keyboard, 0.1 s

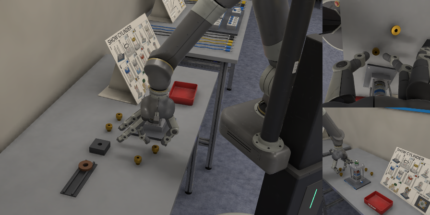R 24 764 1060, 0 100 0, -100 0 10, 37, tips 0 -31 176, 30 118 163, 0 29 178, -30 125 157. Base. Camera 824, 3 51 86, 100 -6 0

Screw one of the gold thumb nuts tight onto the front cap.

> f9
